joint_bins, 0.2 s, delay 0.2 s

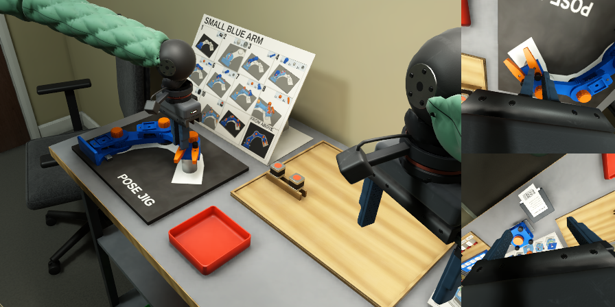R joints 111 71 -86 131 -69 103 -99, 525 -331 299, 0 0 -100, 32 95 0, 110. L joints 116 55 -122 121 98 -74 61, 655 264 93, -1 0 -100, 0 100 0, 16. Torso joints 608. Base. Camera 161 -435 663, 56 59 -58, 73 -68 1

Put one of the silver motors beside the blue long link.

128 128 128 128 128 128 128 255 131 128 132 127 132 125 132 65 128 128 128 128
